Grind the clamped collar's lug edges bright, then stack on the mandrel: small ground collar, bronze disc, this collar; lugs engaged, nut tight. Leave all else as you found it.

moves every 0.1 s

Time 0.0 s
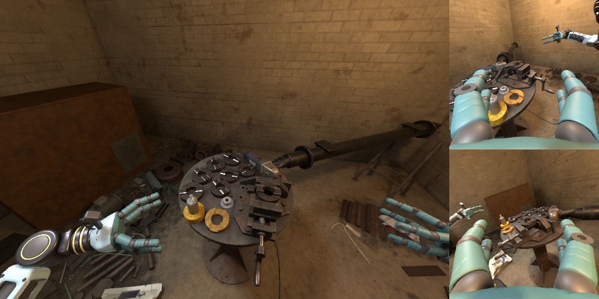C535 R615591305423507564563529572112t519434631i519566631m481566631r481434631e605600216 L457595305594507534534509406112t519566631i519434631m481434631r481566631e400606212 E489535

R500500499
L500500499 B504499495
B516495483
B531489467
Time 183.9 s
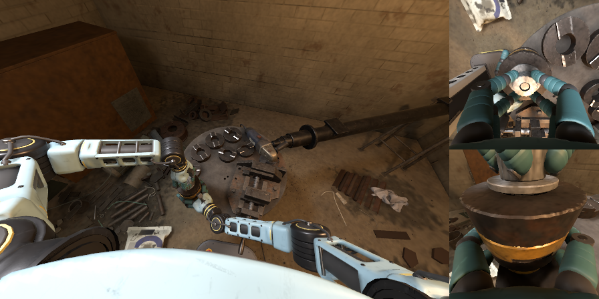C554 R464670316433526569572500570099t518442632i519557632m481548632r481451632e559611258 L464646315499600500539501592016t520517629i519484630m481488630r481516630e397565289 E509554

Ri501459499m501451490r501548491 L501498502501567500500e502493504
L501498502501568500500
L502498502501568500500
L502498503501568500500
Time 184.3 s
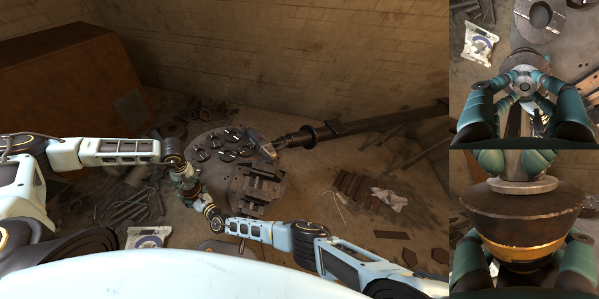C554 R464670316433526569572500570099t518442632i519557632m481547632r481450632e560611258 L464646315499600500593501536016t520517629i519484630m481488630r481515630e398564291 E509554

L503498503501568500500
L504498503501568500500e502493504
Ri501458499m501453490r501549491 L504498503501568500500e501491504
L505498503501568499500e502491504
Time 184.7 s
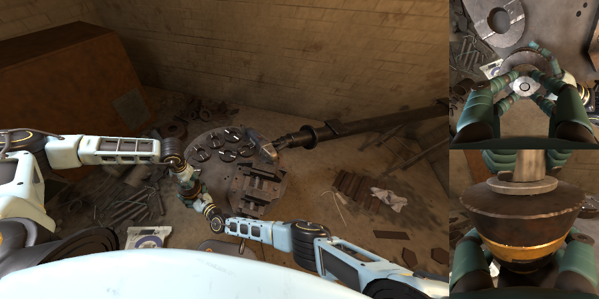C554 R464670316433526569572500570099t518441632i519556632m481547632r481450632e561611258 L464646316499600501590501457016t520517629i519484630m481488630r481516630e399561292 E509554

Ri501459499m501453490r501550490 L506498503500568500500
L506498502500568500500
L506498502500568500500t498480491i501536476m501534477r501465478
L506498501500567499500
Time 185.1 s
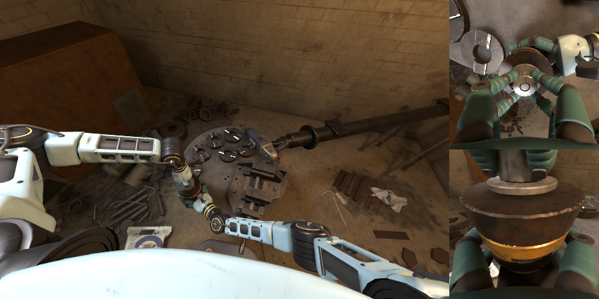C554 R464670316433526569572500570099t518441632i519556632m481547632r481450632e561611258 L464646316499600500531501405016t519517629i519484630m481488630r481516630e400559292 E509554

Rt500526503i501460499m501453490r501549491 L506498501500567499500
L506498500500568499500e501492503
Ri501460499m501453490r501550490 L507498499500568500500i501537476m501534478r501465478e503492505
L507498499500568500500i501537476m501534478r501465478e504493505
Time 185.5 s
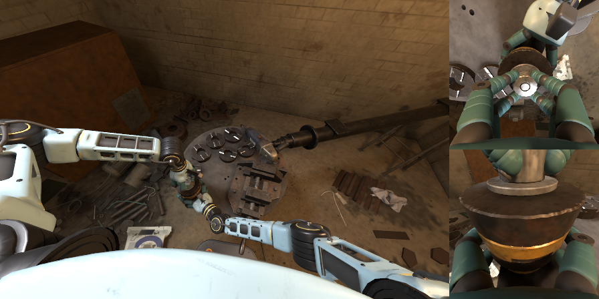C554 R464670316433526569572500570099t518441632i519556632m481547632r481450632e561611257 L464646316500600500453500412016t519517629i519485630m481488630r481516630e400557293 E509554

L507498499500558500500i501537476m501533478r501465478e503494504
Ri501460499m501453490r501549490 L506498498500537500500i501536476m501533478r501464478
Li501536476m501533478r501464478
Li501536476m501533478r501464478
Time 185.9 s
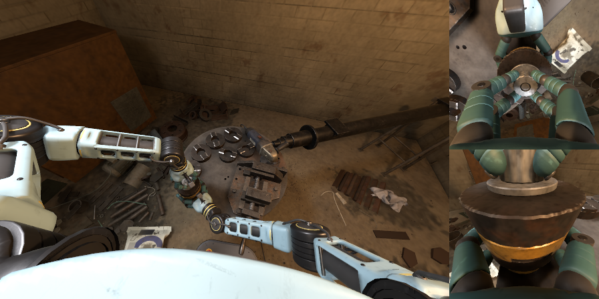C554 R464670315433526569572500570099t518441632i519556632m481547632r481450632e561611257 L464646316500600500421500439016t519518629i519485630m481488630r481516630e401556294 E509554

Li501536476m501533478r501464478
Li501536476m501533478r501464478
Li501536476m501533478r501464478
Lt499488496i501522489m501520490r501478490
Lt500499499i500502499m500502499r500498499
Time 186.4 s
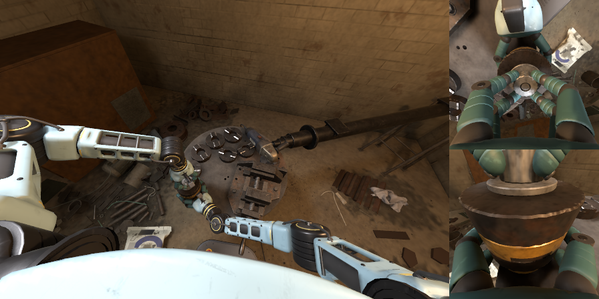C554 R464670315433526569572500570099t518441632i519556632m481547632r481450632e561611257 L464646316500600500421500439017t519518630i519485630m481488630r481517631e401555293 E509554

Lt500502500i500498500m500498500r500502500
Lt500503500i500496500m500497500r500503500
Lt500509500i500489500m500487500r500509500
Lt499518501i500482501m500477500r500517500
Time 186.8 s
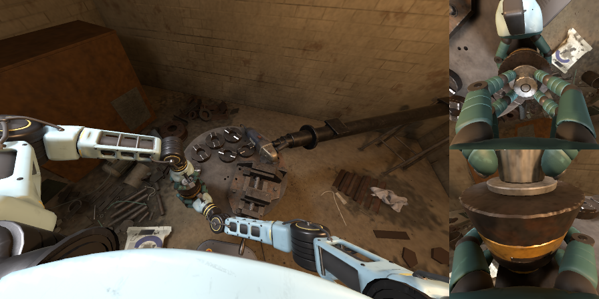C554 R464670316433526569572500570099t518441632i519556632m481547632r481450632e560611257 L464646315500600500420500439032t519526630i519477630m481479631r481525631e400555294 E509554

Lt499513501m500476499r500518499
Lt499506501m500487500r500509500
Li500496500m500497500r500502500
Lm500502501
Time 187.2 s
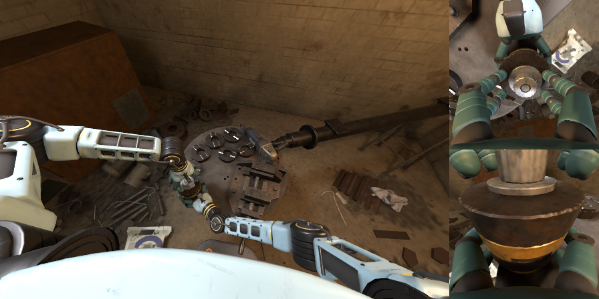C554 R464670316433526569572500570099t518441632i519556632m481547632r481450632e560611257 L464646316500600500421500439054t518535631i519465631m481463631r481536631e400556294 E509554

L501499499500490500500
L501499499500469500500r500499500
L501500499500448499500
L501500498500436499500
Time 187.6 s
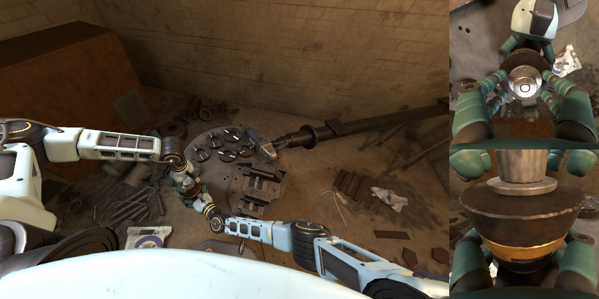C554 R464670316433526569572500570099t518441632i519556632m481547632r481450632e560611257 L464646316501600500450500413054t518535631i519465631m481464631r481536631e399557293 E509554

L501500498501433500500
L501500498500433500500e499505498
L500500499500433500500
L500500499500433499500
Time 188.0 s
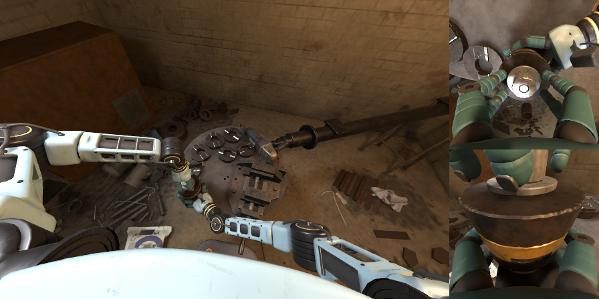C554 R464670316433526569572500570099t518441632i519556632m481547632r481450632e559611257 L464646316500600500528500404054t518535631i519465631m481465631r481536631e399559292 E509554

L500500499501432500500
L501500499501432500500
L501500499500432500500e500505499
L501500499500433500500
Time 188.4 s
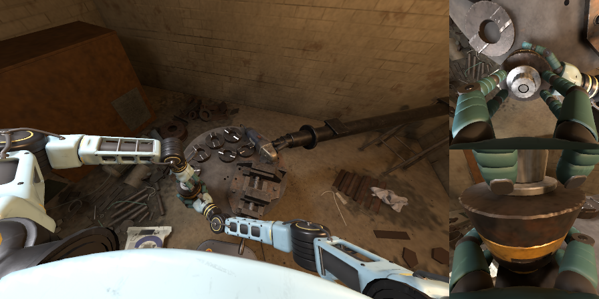C554 R464670316433526569572500570099t518441632i519556632m481547632r481450632e560610257 L464646316500600501589500454054t518535631i519465631m481465631r481536631e398561291 E509554

L501499499500433499500
L501499499500433500500
L501500498500432500500
L501500498500432500500
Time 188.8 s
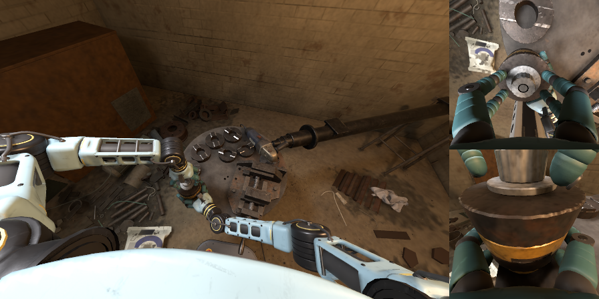C554 R464670316433526569572500570099t518441632i519556632m481547632r481450632e560611257 L464646316500600500594500533054t518535631i519465631m481465631r481536631e398563290 E509554

L501500499501432500500e500505498
L500500499500433500500
L500500499500433500500
L501500499500433500500
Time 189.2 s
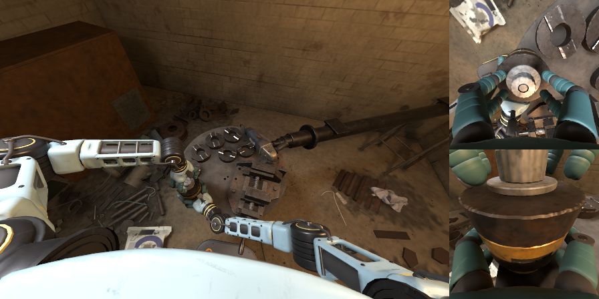C554 R464670316433526569572500570099t518441632i519556632m481547632r481450632e560611257 L464647316500600500532500595054t518535631i519465631m481465631r481536631e397566289 E509554

L501500499500432500500e500505498
L501500499500432500500
L501500499500432500500
L501500499500433500500
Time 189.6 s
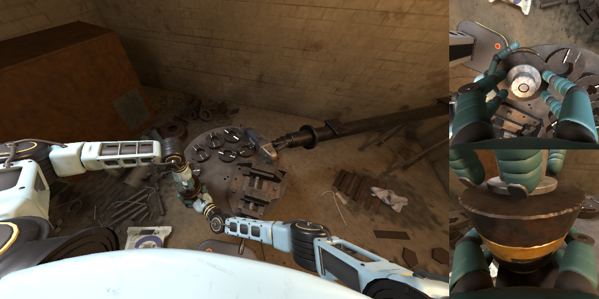C554 R464670316433526569572500570099t518441632i519556632m481547632r481450632e560611257 L464647316500600500462500593054t518535631i519465631m481465631r481536631e397567288 E509554

L501500499501433500500
L501500499501433500500e499504497
L500500498500432499500
L500500499500432499500
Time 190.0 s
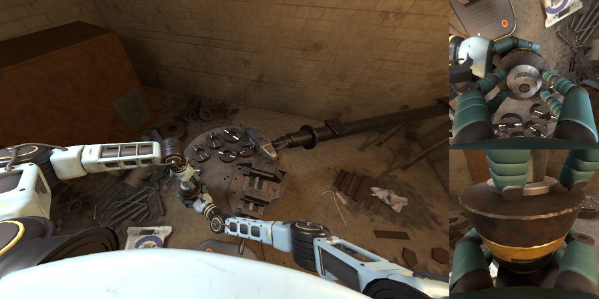C554 R464670316433526569572500570099t518441632i519556632m481547632r481450632e559611257 L464647316500600500407500537054t518535631i519465631m481465631r481536631e397569287 E509554

L500500499500443499500
L501500499500464500500
L501499499
hold
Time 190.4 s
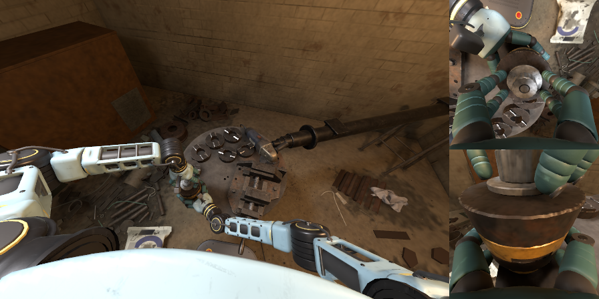C554 R464670316433526569572500570099t518441632i519556632m481547632r481450632e559611257 L464648316500600500400500496054t518535631i519465631m481465631r481536631e397571286 E509554

hold
hold
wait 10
Lt500493500i500507500m500507500r500493500
Lt500488500i500512500m500512500r500488500
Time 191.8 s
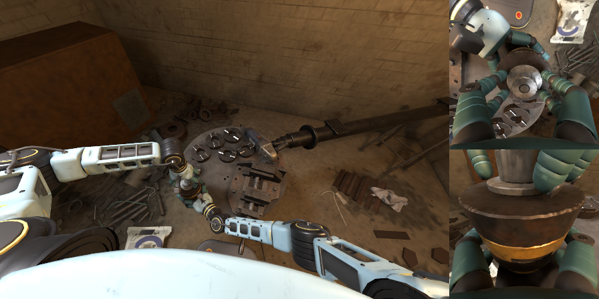C554 R464670316433526569572500570099t518441632i519556632m481547632r481450632e559611257 L464647316500600500400500496047t518531631i519468631m481468631r481532631e397571286 E509554

Lt500488500i500512500m500512500r500488500
Lt500489500i500512500m500512500r500488500
Lt500499500i500506500m500506500r500495500
Lt500497499i500503499m500502499r500499499
Lt500486495i500519493m500518493r500482494
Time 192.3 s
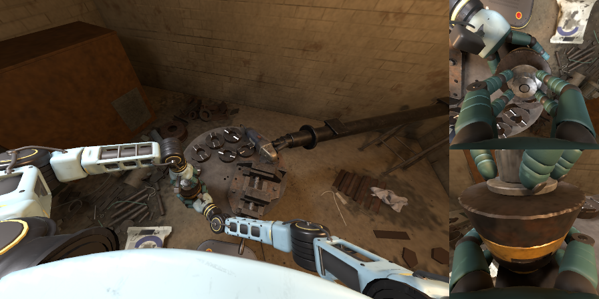C554 R464670316433526569572500570099t518441632i519556632m481547632r481450632e559611257 L464647316500600500400500496034t519525632i519475632m481476631r481525631e397571286 E509554

Lt500476491i500533485m500532485r500468486
L501500499500504500500t500470486i500542477m500541477r500459478
L501500499500522500500
L501500499500542500500e501495504
L501500499500556501500
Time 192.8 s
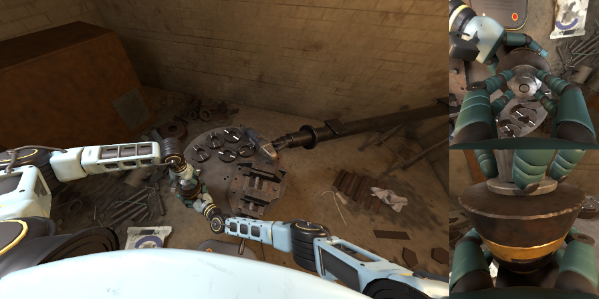C554 R464670316433526569572500570099t518441632i519556632m481547632r481450632e560611257 L464647316501600500402501517034t519525631i519475632m481476631r481524631e397570286 E509554

L501500499501561501500
L501500499501562501500
L501500499501562501500
L501500499501562501500e502494505
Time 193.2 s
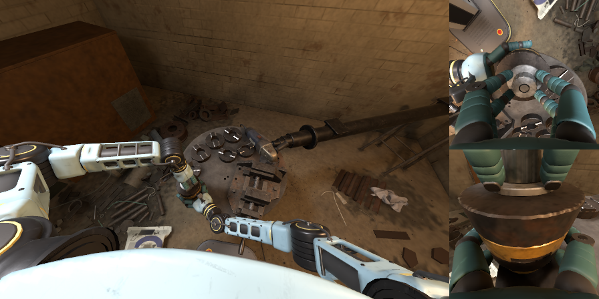C554 R464670316433526569572500570099t518441632i519556632m481547632r481450632e560611257 L464647316500600500446501584034t519525631i519475632m481476631r481524631e397568287 E509554

L501500498501562501500
L501500498501562501500
L501500498501561501500
L501500498501561501500
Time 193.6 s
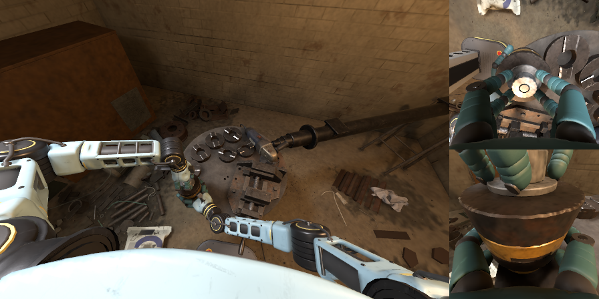C554 R464670316433526569572500570099t518441632i519556632m481547632r481450632e560611257 L464647316500600499508501600034t519525631i519475632m481477631r481524631e397566288 E509554

L501500498501562501500e502494504
Ri500461499m500453491r500551490 L501500498501562500500
L501500498501562500500
L501500498501562500500
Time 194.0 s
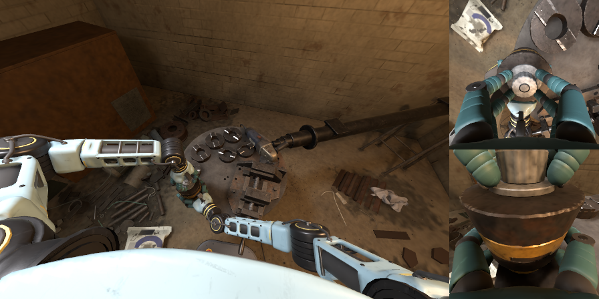C554 R464670316433526570572500569099t518442632i519556632m481547632r481451632e559611257 L464647315500600499572501569033t521525631i519475632m481477631r481524631e398565290 E509554

L500500499501558500500
L500500500501541500500
L500500501501523500500
hold
